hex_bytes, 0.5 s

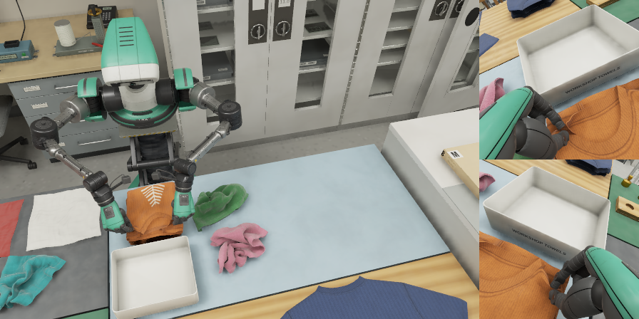R -414 1205 836, 25 94 21, 23 16 -96, 0, tips 16 41 123, 20 53 124, 7 45 63, -10 43 56, -22 42 51. L -252 1204 867, -32 94 7, -24 -15 96, 0, tips 16 -40 123, 16 -55 124, 7 -45 63, -10 -43 56, -22 -42 51. Base. Camera 2077, 0 71 70, 100 1 0

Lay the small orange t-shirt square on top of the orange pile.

82C7F577A84280C816FFF80080080080080080080080080080080080080080080082880B77A7BB80D7EDFFF800800800800800800800800800800800800800800800800800800
